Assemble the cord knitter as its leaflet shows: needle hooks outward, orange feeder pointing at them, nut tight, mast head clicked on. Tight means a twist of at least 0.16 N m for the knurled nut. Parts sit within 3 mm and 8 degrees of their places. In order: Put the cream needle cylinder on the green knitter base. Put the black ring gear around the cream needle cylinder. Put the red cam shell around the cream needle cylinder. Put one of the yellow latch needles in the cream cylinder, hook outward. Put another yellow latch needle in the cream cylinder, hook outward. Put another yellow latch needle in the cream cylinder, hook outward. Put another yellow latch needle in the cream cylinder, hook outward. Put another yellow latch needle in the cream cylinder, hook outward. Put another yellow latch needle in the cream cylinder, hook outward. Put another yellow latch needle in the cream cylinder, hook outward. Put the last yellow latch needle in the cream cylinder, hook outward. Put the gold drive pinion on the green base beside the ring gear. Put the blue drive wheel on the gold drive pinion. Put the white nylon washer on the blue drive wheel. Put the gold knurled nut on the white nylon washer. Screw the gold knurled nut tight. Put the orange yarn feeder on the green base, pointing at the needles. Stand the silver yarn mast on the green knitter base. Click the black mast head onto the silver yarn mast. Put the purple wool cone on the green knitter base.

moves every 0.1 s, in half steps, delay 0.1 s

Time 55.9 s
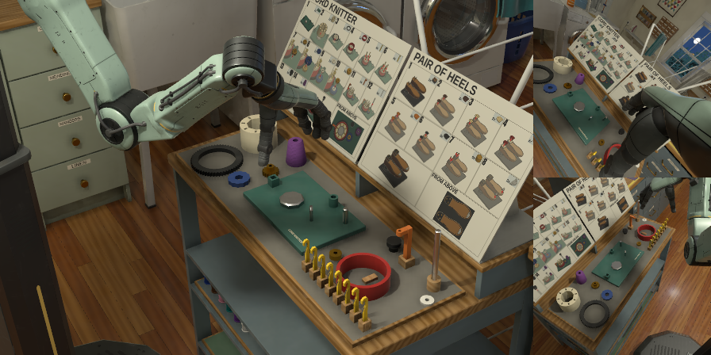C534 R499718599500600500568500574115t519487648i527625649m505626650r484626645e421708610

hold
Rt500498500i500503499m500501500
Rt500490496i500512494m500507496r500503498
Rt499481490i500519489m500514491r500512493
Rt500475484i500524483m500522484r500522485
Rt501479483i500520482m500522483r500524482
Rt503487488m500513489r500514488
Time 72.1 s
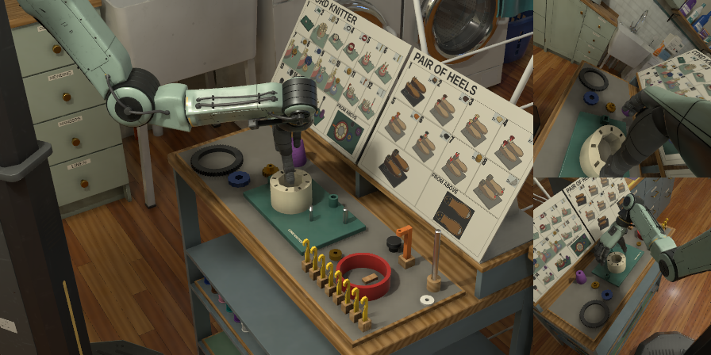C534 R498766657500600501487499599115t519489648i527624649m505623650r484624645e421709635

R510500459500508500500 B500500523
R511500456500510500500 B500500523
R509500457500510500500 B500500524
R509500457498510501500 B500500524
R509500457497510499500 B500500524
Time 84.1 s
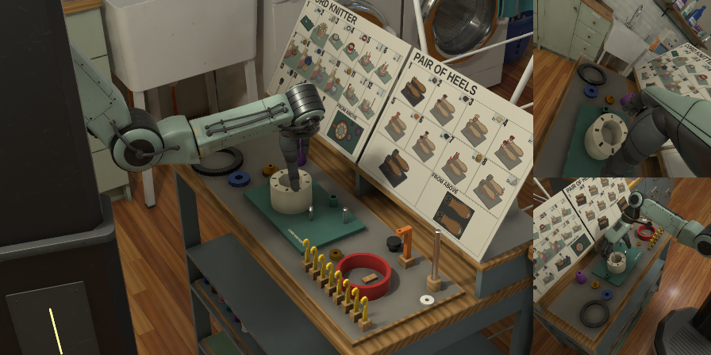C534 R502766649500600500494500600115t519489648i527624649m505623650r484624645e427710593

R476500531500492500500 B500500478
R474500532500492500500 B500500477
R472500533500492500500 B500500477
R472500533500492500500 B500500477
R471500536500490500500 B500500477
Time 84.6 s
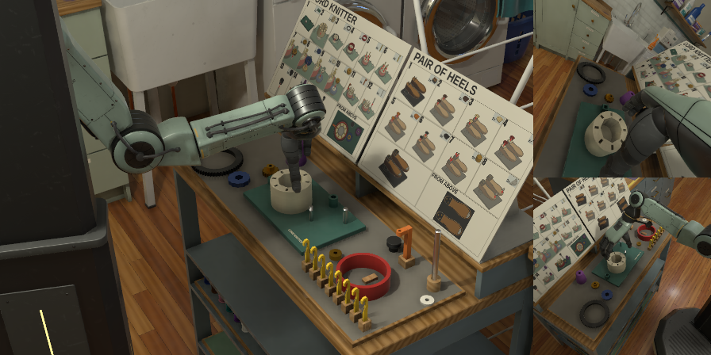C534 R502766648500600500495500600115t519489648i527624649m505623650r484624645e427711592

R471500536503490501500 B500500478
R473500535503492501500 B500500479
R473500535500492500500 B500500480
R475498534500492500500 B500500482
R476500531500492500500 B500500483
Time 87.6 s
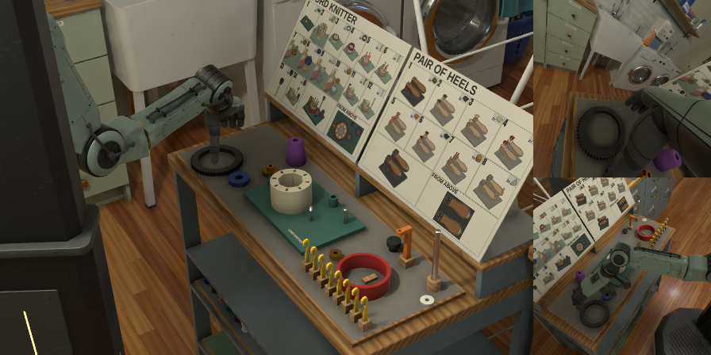C534 R455781701499600501516499599115t520475640i527638642m505638642r484638638e404717602

R480546522502504499500
R493524508
hold
R502500499
hold
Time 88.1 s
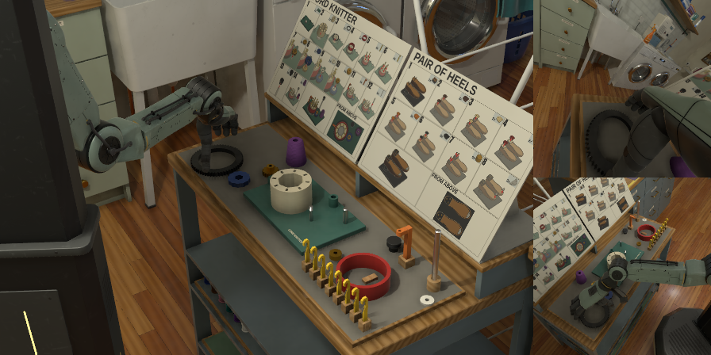C534 R452787704499600502518498598115t520475640i527638642m505638642r484638638e403717603

R500502500
R503514501
R503526501
R503528501
R502522499
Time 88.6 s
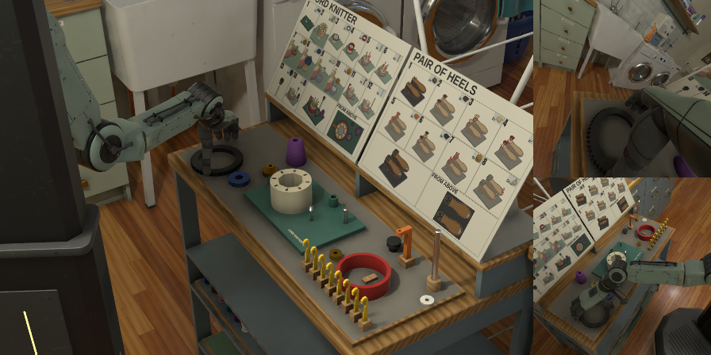C534 R453792705499600502518498598115t520475640i527638642m505638642r484638638e404716604

R500512500
hold
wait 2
Rt500502501i500497502m500499501r500499501
Rt500505503i500494504m500495503r500496503
Rt500509505i500493504m500492505r500492505
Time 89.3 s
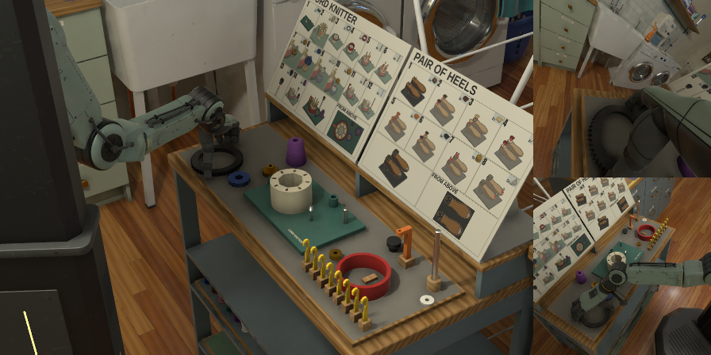C534 R453793705499600502518498598115t520476641i527636643m505637643r484638638e404716604

Rt500509505i500494503m500495503r500495503
Rt500504503i500494504m500496503r500495503
Rt500499499i500498501m501500500r500495503
Rt500509501i500495501m500497500r500495503
Rt500521503i500490502m500494500
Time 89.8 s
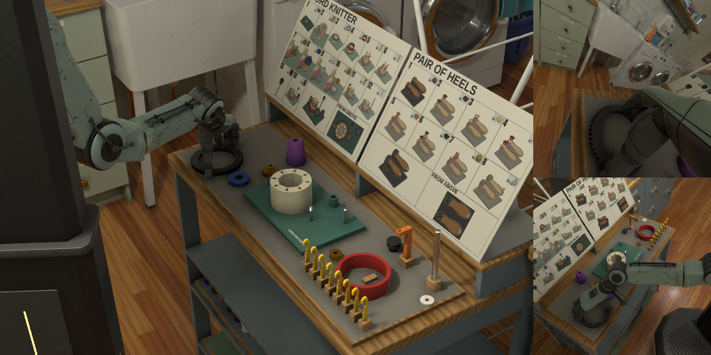C534 R453793705499600502518498598115t519482645i527629647m505630647r484628644e404716604

Rt500528505i500486503m500492501
Rt501527504i500485504m500491501
Rt501527504i499483504m500490502r500499500
hold
hold
R509476491t500527504
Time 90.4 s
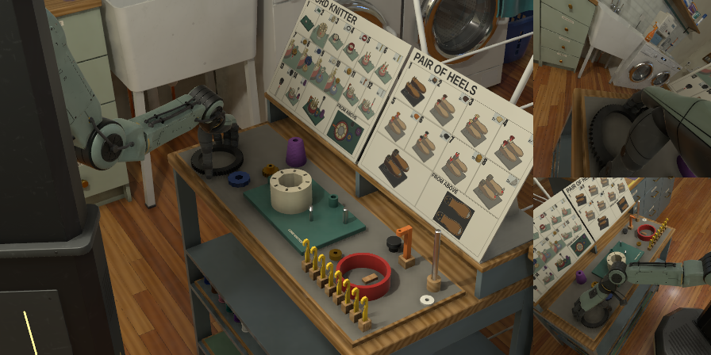C534 R453793704499600502518498598115t520486646i527629646m505630647r484626645e404716604

R521448475
R538428457
R553422438
R565432425
R572446419t499518503i500487504m501493502r500496501
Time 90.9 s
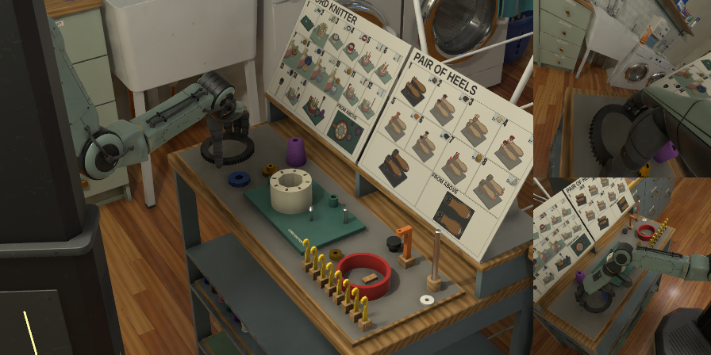C534 R464776691499600503518497598115t520487647i527630646m505630647r484626645e404718597

R578460416t499509501i500491503m501495501r500497501
R579470411t498505500i500494502m501496501
R580480408t498501500i499495502m500496501r501499500
R580490408t498499499i499496502m500497501r501500500
R579496411t499502500i499494502m500495501r501500500
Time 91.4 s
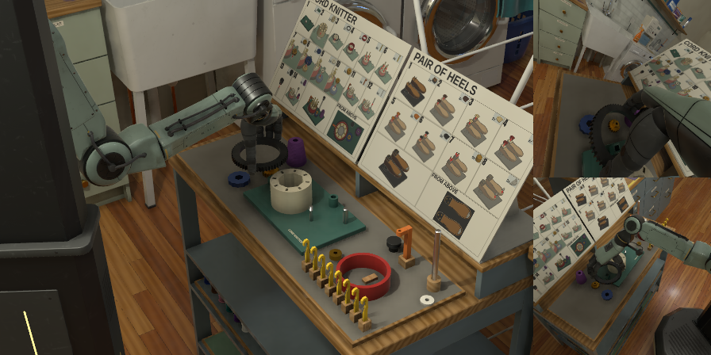C534 R486769667499600503518497598115t519484646i527629647m505630648r484625646e411717593

R574502418t500512503i499491503m500494501r500499500
R558510438t500521504i499487503m501492501r500497501
R535518459t500524504i499486503m501492501r500496501
R515512481t500525504i500485504m501490502
Rt500523504
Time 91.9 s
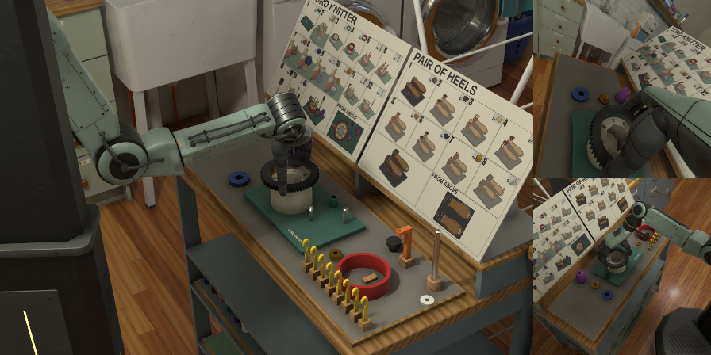C534 R499771652499600503518498598115t519486646i527629647m505630648r484625646e419715591

R500498500
Rt499518504i499487504m500492502r500498500
R500500500t499511502i499492503m500494501r500499500
R500504500t499507502i499495502m500496501
R497508499499500498500t499504501i499496501m500497500
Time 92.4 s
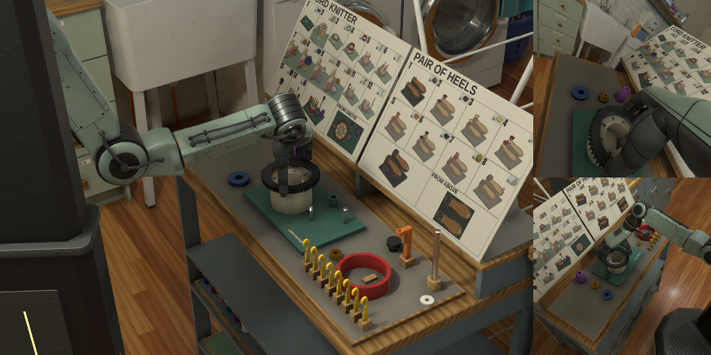C534 R499772652499600502518498598115t519485646i527629647m505630648r484625646e419715591

R497506499t499502500i499497501
R498504501t500503500i499498500m501498500r501500500
R500504500t500504501
R500506500t500509502i499494502m501496501r500499500
R500512500t500516504i499491503m500494501
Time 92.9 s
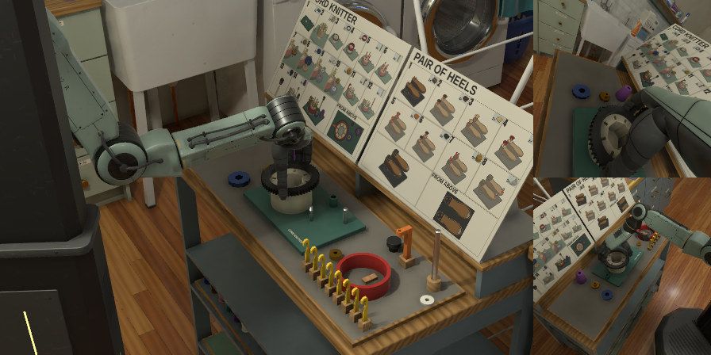C534 R499774652500600502518498598115t519484646i527629647m506629648r484624646e418715591

R500516500t500523505i499487504m500491502r500497501
R500510500t500521504m500491501
Rt500520504
Rt500518504i499490503m501493501r500499500
R499500498t499517503
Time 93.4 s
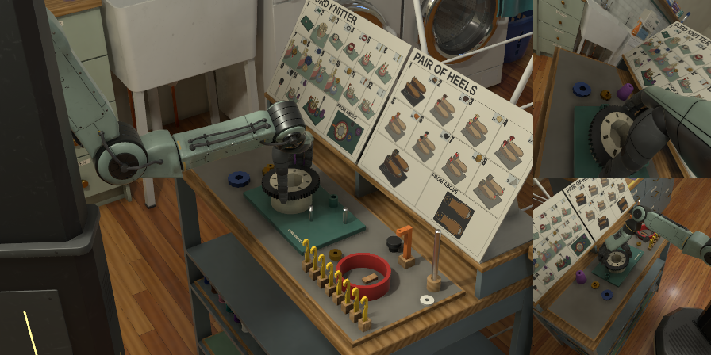C534 R499776652500600502518498598115t520485646i527628648m505629648r484624646e418715591

Rt499514503i499492502m501494501
Rt499509502i500494502m501495501
R500506500t499504501i500496502m501496501r500499500
R500520500t499503500i500497501m501497500
R500530500t499502501
